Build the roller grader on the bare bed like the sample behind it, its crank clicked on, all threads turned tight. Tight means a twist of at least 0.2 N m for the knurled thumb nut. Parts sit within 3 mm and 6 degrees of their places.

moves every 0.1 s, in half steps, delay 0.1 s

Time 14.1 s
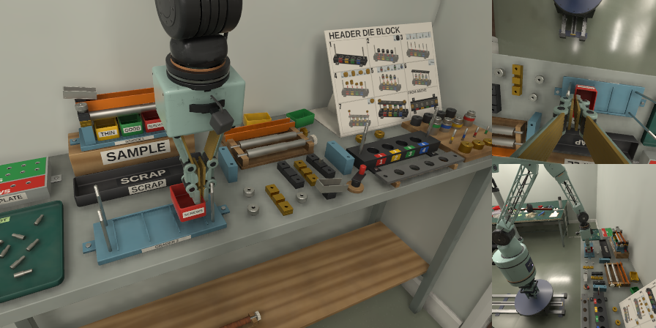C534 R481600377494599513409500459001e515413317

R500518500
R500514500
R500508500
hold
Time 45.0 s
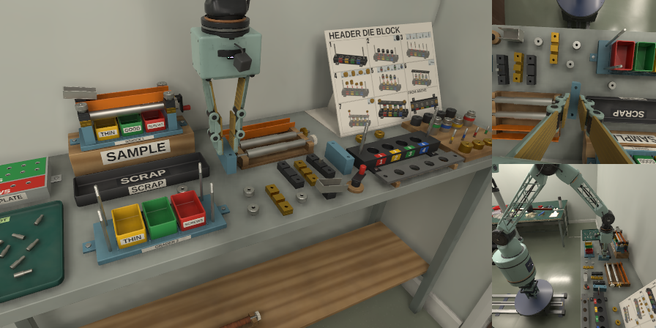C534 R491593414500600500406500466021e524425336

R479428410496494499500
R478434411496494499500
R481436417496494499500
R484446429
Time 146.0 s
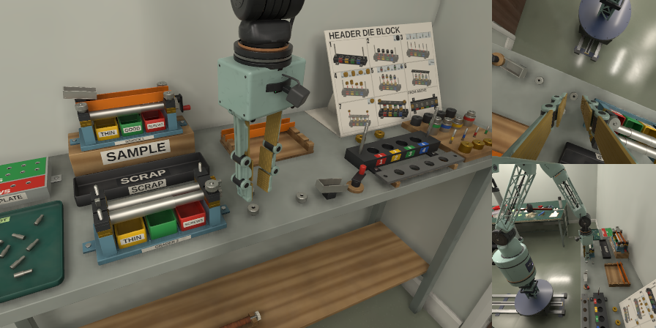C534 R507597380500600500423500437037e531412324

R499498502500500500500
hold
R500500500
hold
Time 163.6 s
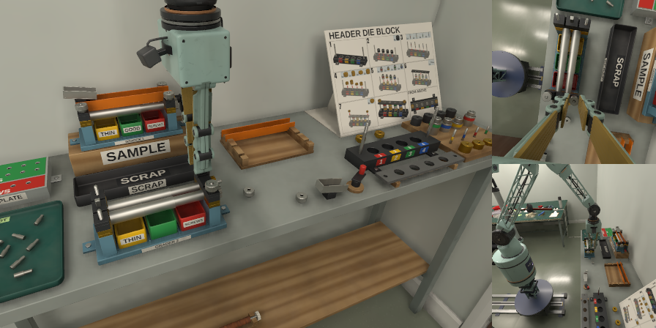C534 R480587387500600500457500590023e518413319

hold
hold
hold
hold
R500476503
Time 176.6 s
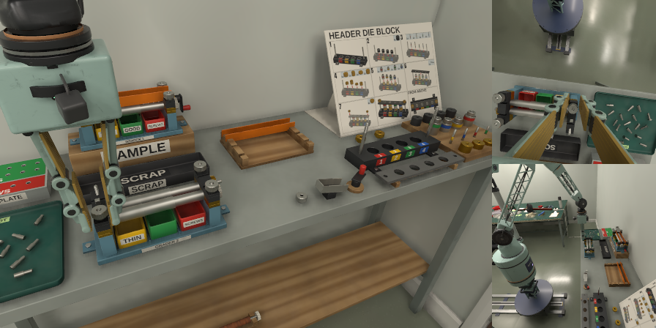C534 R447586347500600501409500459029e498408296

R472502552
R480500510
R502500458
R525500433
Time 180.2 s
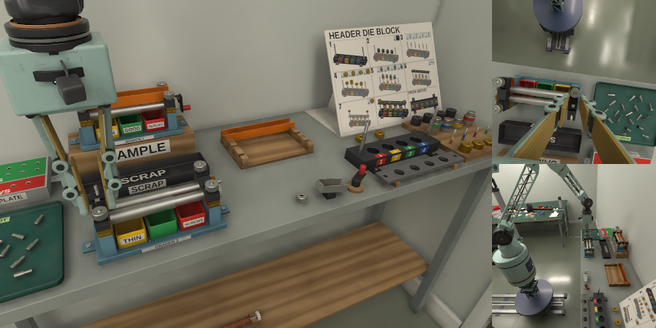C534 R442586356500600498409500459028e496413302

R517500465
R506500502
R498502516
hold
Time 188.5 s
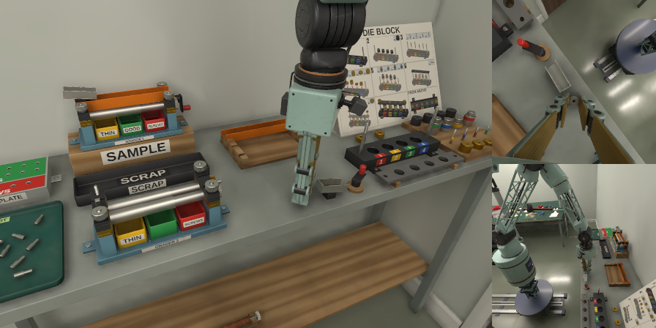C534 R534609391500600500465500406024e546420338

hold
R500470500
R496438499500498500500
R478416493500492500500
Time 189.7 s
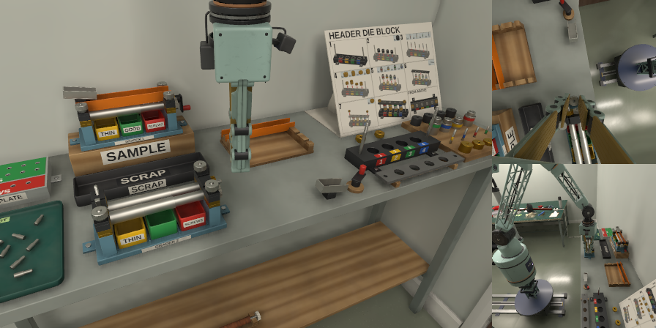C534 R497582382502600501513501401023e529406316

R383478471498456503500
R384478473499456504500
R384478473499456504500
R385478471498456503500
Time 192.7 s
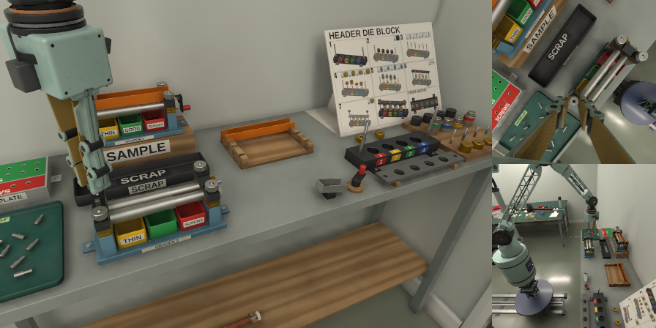C534 R437585367500600501581500441023e494417306

hold
hold
R500502500500534500500
R500502500500568500500
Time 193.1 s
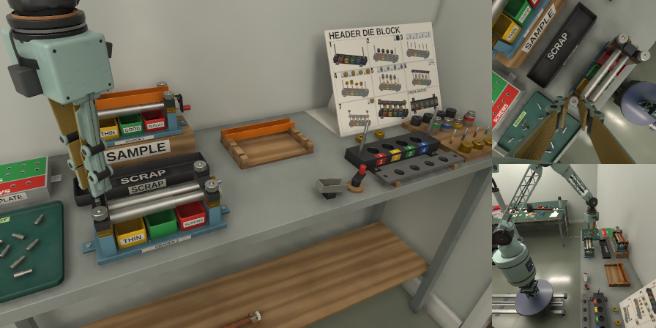C534 R437586367500600500581500441023e494417307

R500502500500580500500
R498502499500580500500
R500502500500582500500
R500502500500582500500
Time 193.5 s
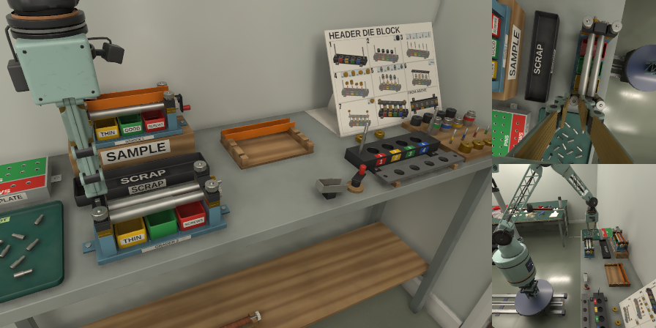C534 R437586367500600500537500407023e494417307

R500502500502582501500
R498502499502580501500
R498502499500580500500
R499502502500580500500
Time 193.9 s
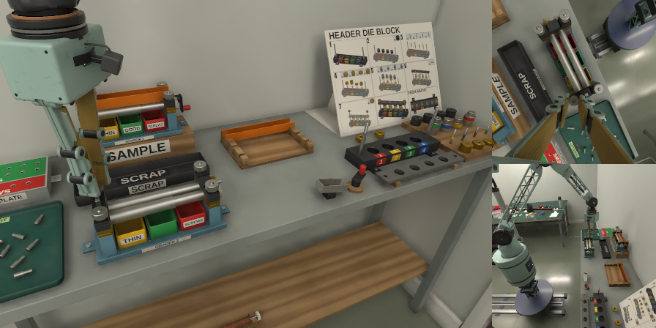C534 R437586367500600500476501403023e494417307

R500502500500582500500
R500502500502582501500
R498502499502580501500
R498502499500562500500
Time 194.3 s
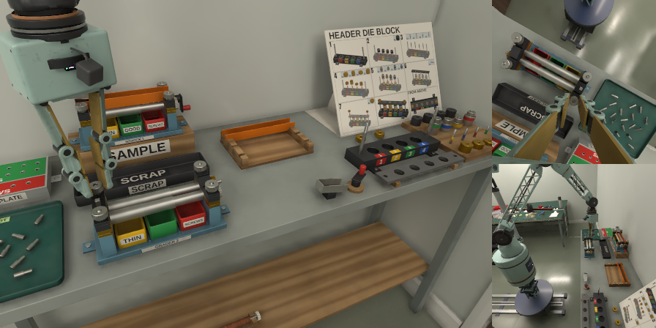C534 R437586367500600500424501435023e494417307

R499502502497530500500
hold
R500502500502500501500
hold
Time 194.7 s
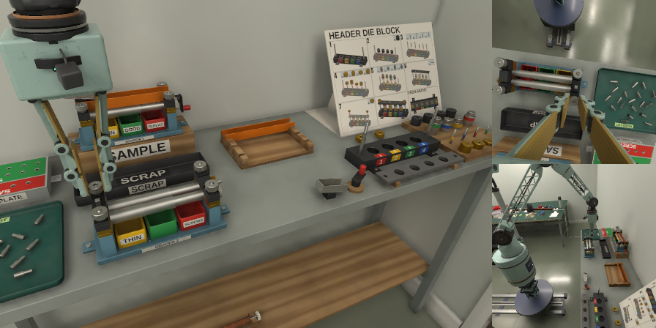C534 R437586367500600499409500459023e494418307

hold
R497502500498500499510
R497502500498500499504
hold
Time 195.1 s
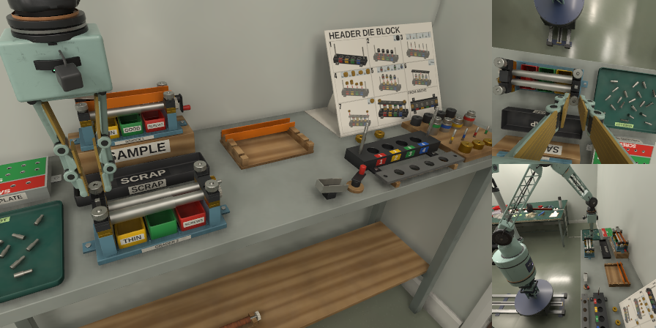C534 R437586367500600501409501459023e494417307

R500500500
hold
hold
hold
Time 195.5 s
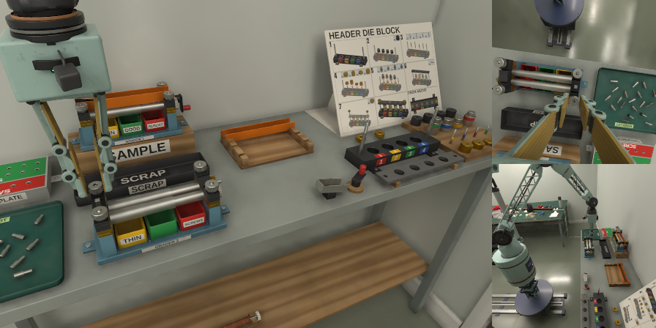C534 R437586367500600500409500459028e493417307

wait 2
R511500483
R517500472
R500498513
R480502558
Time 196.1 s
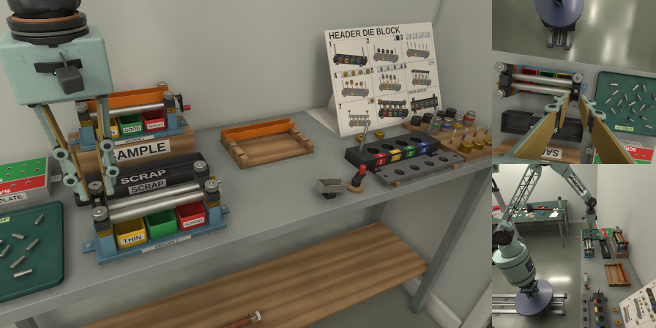C534 R439586364500600500409500459028e494416305

R473504550
R481502508
R502500458
R524502435
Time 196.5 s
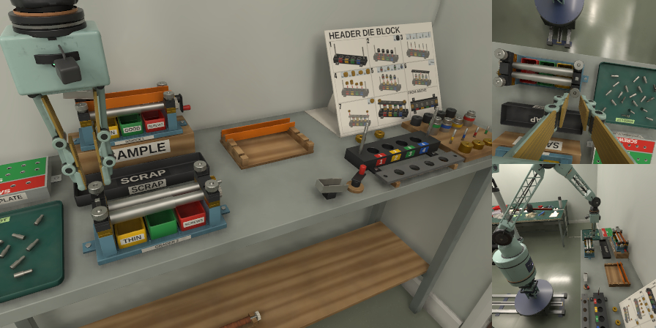C534 R434586371501600499409500459028e492420309

R528500448
R520500490
R498500542497500500500
R474500569
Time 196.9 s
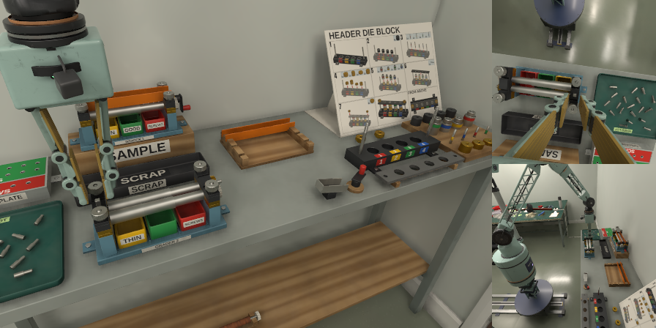C534 R439586363500600501409501459028e495415304

R470502551
R478502508
R502500458
R525500433
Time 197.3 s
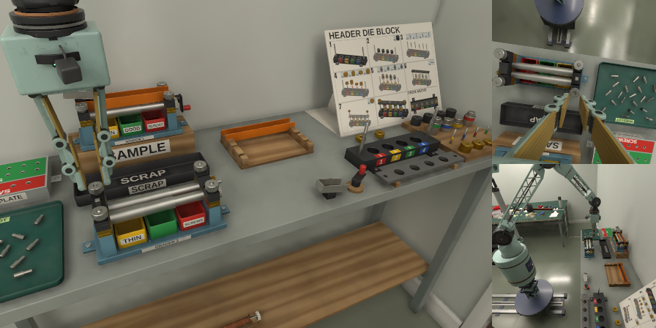C534 R434586371500600499409500459028e492420310

R528500448
R520500490
R496500540
R475500567
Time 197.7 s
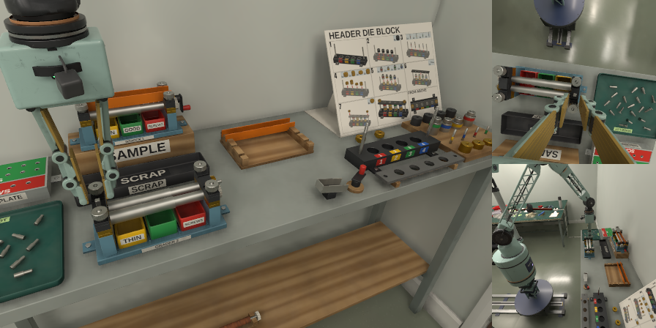C534 R439586363500600501409500459028e495415304

R470502551
R478500508
R502500458
R525500433
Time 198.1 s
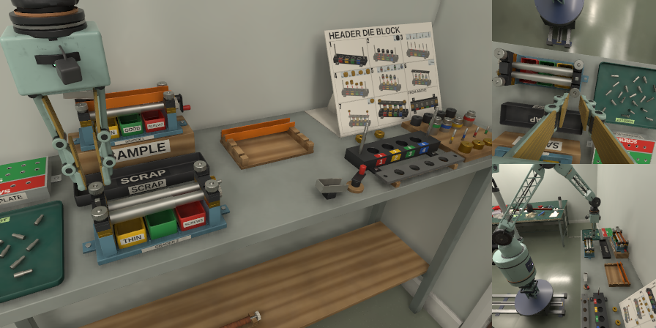C534 R434586371501600499409500459028e492420310

R529500447
R520500490
R496500540
R475500567
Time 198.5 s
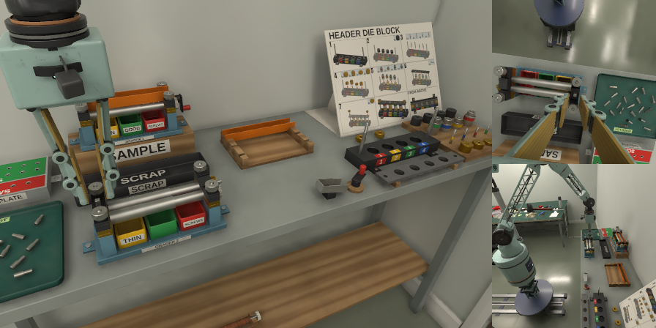C534 R440586363500600501409500459028e495415304

R470502551
R479502507
R502500458
R525500433
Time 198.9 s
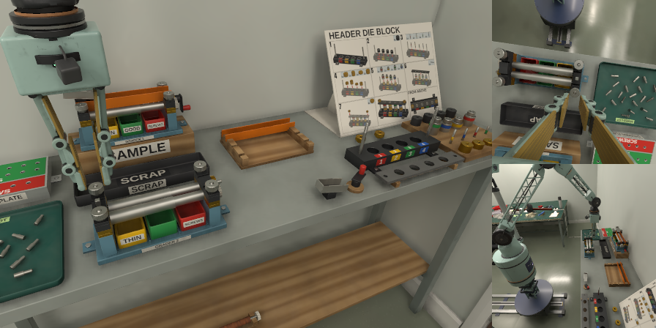C534 R434586371501600499409500459028e492420310

R528498448
R519498492
R496500540
R476500565
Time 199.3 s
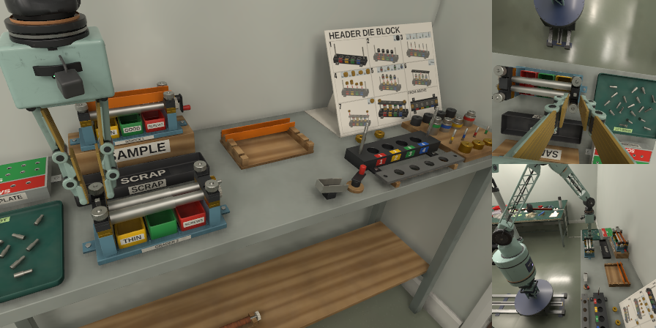C534 R439586363500600501409500459028e495415304

R470502551
R479502507
R502500458
R525500433
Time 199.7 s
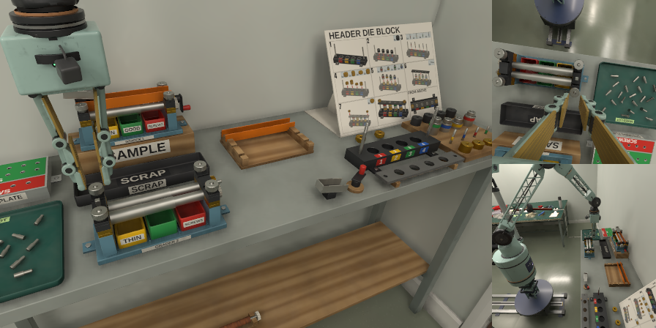C534 R434586371501600499409500459028e492420310

R528500448
R520498490
R496500540
R475500567
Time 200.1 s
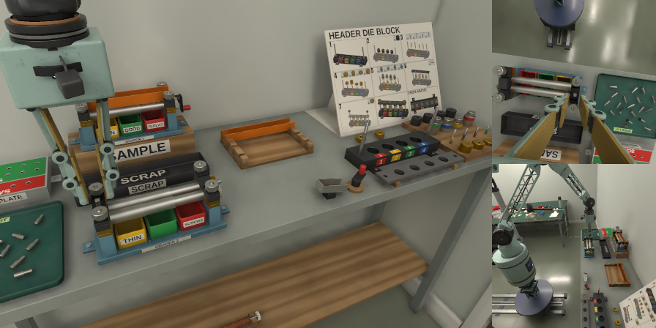C534 R439586363500600501409500459028e495415304

R470502551
R478500508
R502500458
R525500433
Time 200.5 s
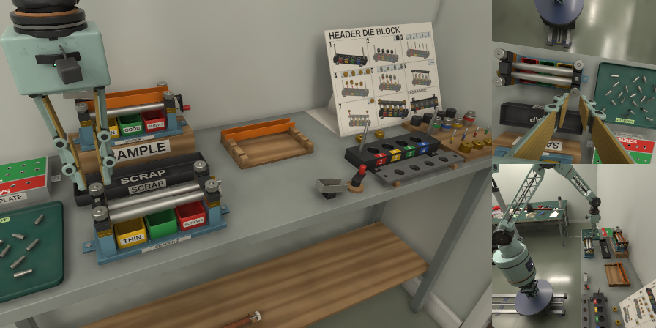C534 R434586371500600499409500459028e492420310

R530498445
R523498487
R498502539
R474502566
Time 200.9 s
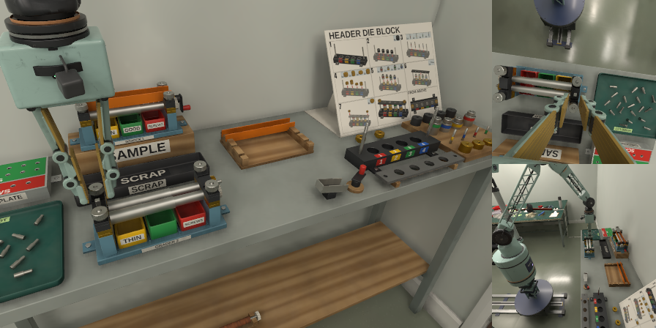C534 R440586363500600501409500458028e495415304

R468502554
R479502511
R500498464
R519500446
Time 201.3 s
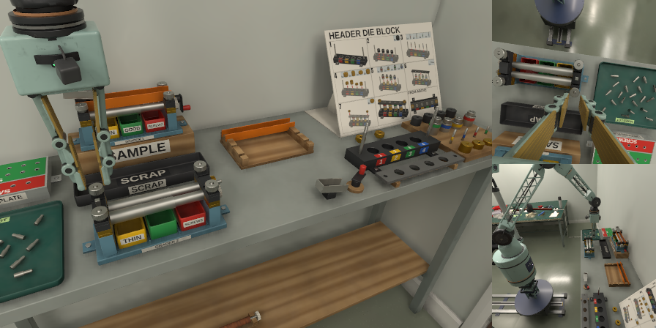C534 R434586371501600499409500458028e492420310

R516500464
R504500501
R497502513
hold
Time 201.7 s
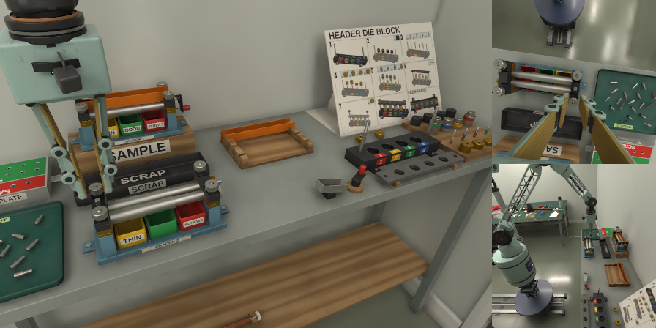C534 R437586366500600501409501458027e494417306

hold
hold
R500500500500500500484
hold
hold
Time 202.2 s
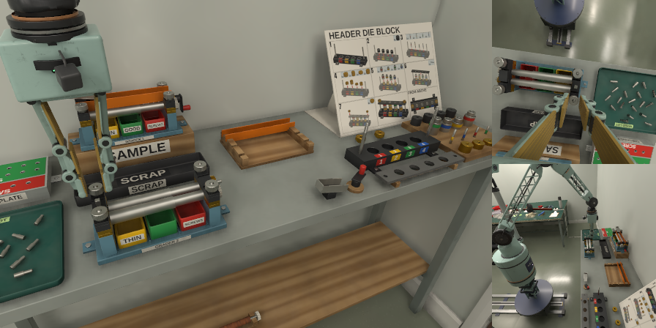C534 R437586367500600500409500458028e494417307

hold
hold
hold
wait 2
R498500499500534500500
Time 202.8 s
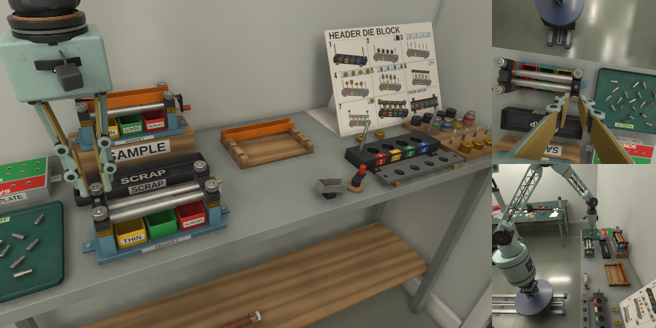C534 R437586367500600500409500458023e494417307

R498500499500566500500
R498500499500578500500
R498500499500580500500
R498500499502582501500
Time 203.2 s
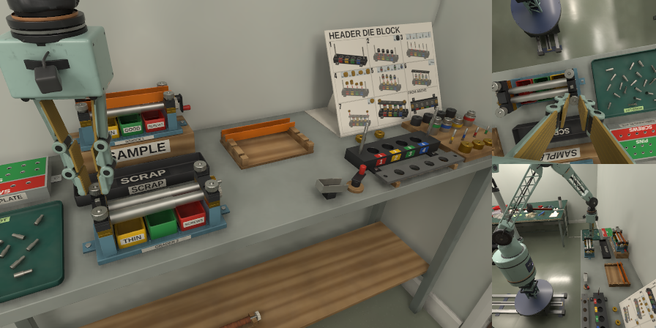C534 R437586367501600500400501496023e493418307

R498500499500578503500
R500500500499550502500
R499498502500518500500
hold
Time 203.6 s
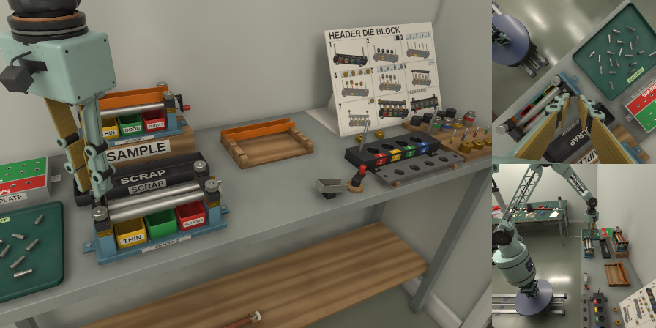C534 R437586367500600500411500545023e494417307

hold
R499498502500534500500
R499498502500570500500
R500500500500584500500
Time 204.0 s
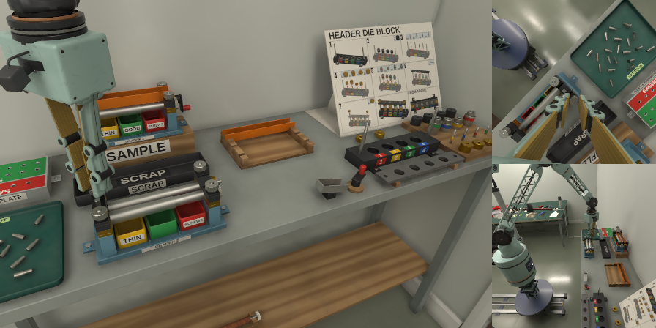C534 R437586367500600500416500554024e493418307

R500500500502582501500
R500500500502556501500
hold
hold
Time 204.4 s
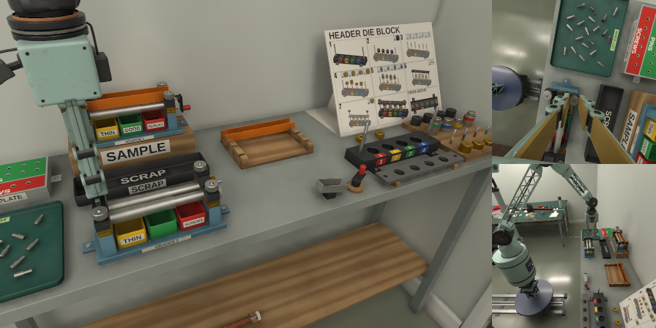C534 R437586367500600501455499589024e494417307

R500498500500538500500
R500498500500572500500
R500500500500584500500
R500500500500580500500
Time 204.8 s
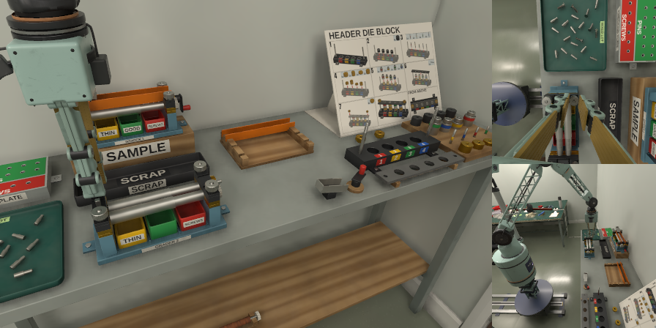C534 R437586367500600500481500598024e494417307

R500500500500554500500
R500500500500524500500
hold
hold
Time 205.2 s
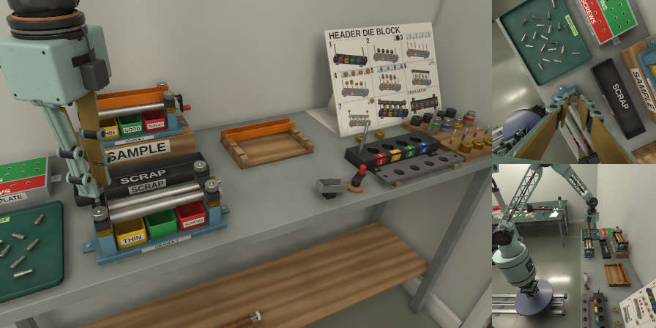C534 R437586367500600500520500598024e493418307

R500500500500502500510
R500500500500502500506
hold
hold
hold
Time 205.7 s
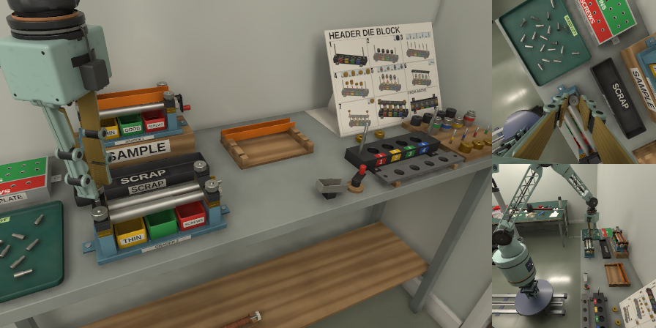C534 R437586367500600500521500598034e493417307

hold
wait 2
R503474502
R510452510500498500500
R529458531500492500500
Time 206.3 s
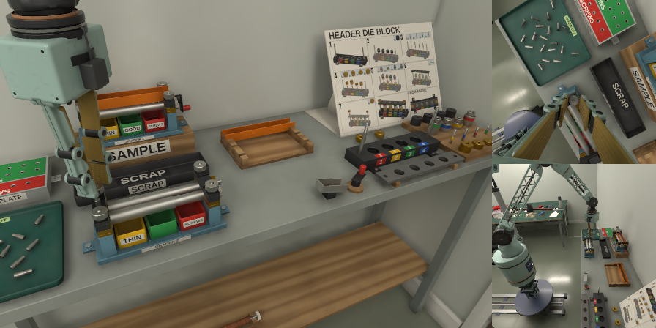C534 R437585367500600500522500598030e494417306

R546486554500488500500
R567504576497484500500
R580508589500482500500
R585514595500482500500
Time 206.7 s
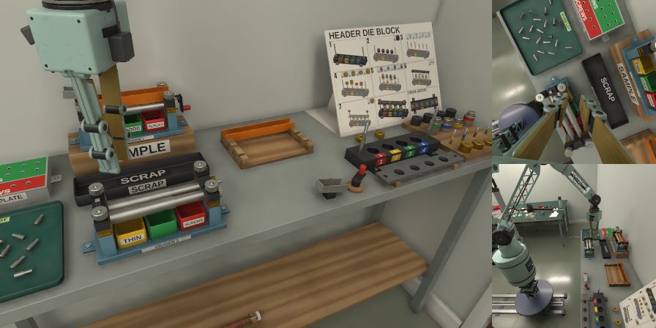C534 R447579378500600500513500599030e502415311

R585516592501480498500
R585516595503480500500
R587516594503480500500
R585516595504480498500
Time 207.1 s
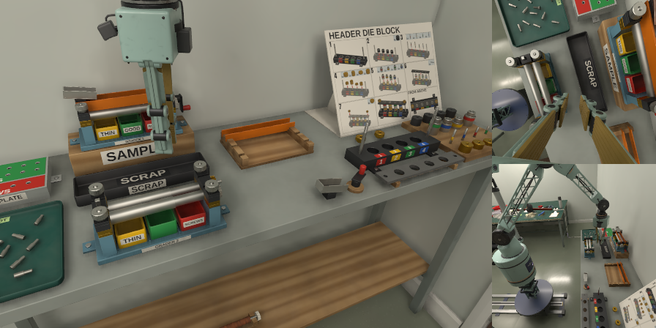C534 R465582399499600499498501600030e512420324

R584516594504480498500
R585514592502482497500
R585514595504482498500
R584516594504480498500
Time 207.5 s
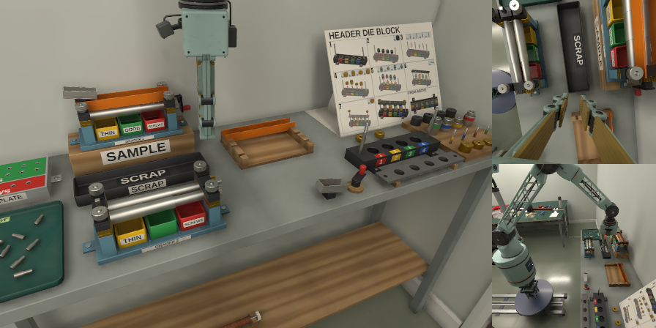C534 R483585420499600498483501599030e521427337

R584516594504480498500
R581516591504482498500
R576514585504484498500
R562512569504486498500
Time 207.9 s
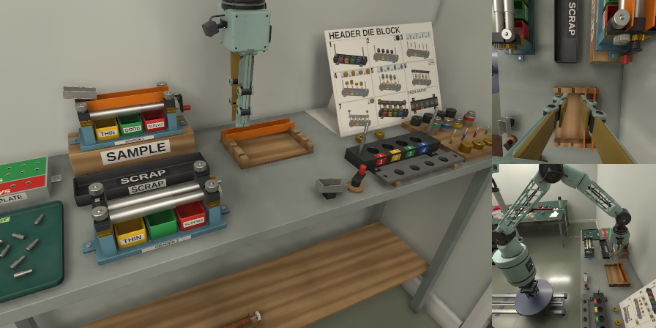C534 R501588440499600498468501595030e531437349

R548510556504488498500
R533506539504492498500
R521504524504494498500
R511504511
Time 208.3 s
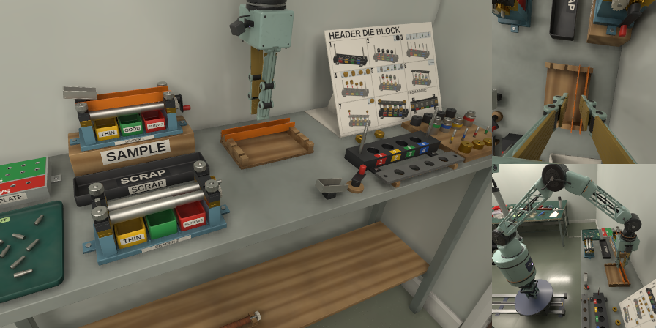C534 R513590453499600498460501592030e538444356

hold
hold
R497498500
R497502500500500500483
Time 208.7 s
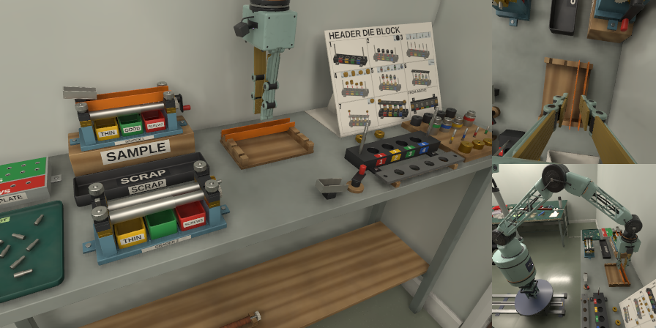C534 R514591454500600500459500591030e538445357

R499524502
R499546502
R499552502
R498546499
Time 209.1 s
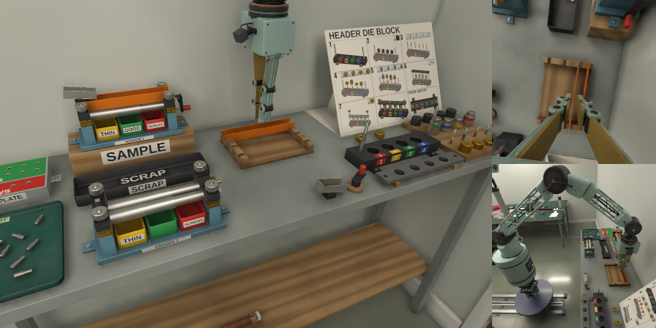C534 R514596455500600499459501591013e538447359

R500536500
R500526500
R500512500
hold
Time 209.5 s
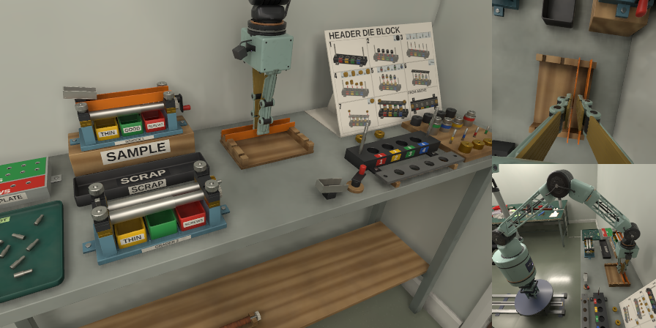C534 R514604455500600499459501591013e537452361

hold
hold
R500500500500502500487
hold
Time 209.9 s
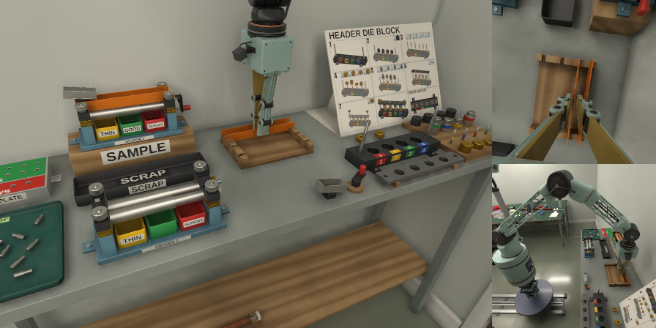C534 R514604455500600500459500591013e537452361

hold
hold
hold
hold
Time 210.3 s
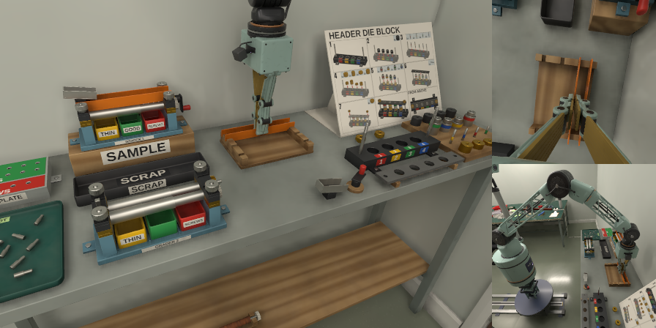C534 R514604455500600500459500591002e537452361

hold
hold
hold
hold
hold
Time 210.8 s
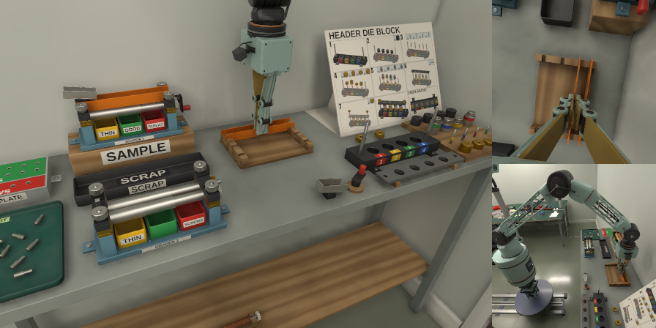C534 R514604455500600500459500591002e537452361

hold
hold
hold
hold
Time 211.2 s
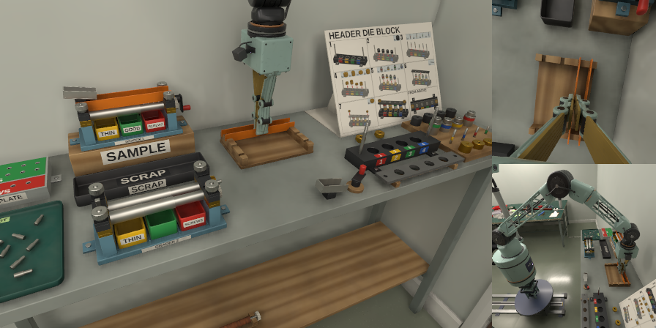C534 R514604455500600500459500591002e537452361

R500470500
R498436496
R490406480
R478404463
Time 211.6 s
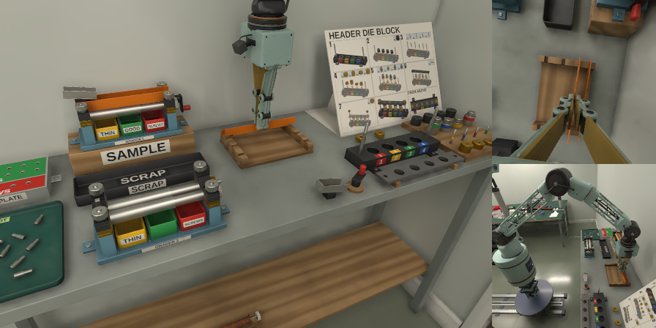C534 R514598454500600500459500591002e537448359

R464426436
R448454414498498499500
R439478399
R439488393
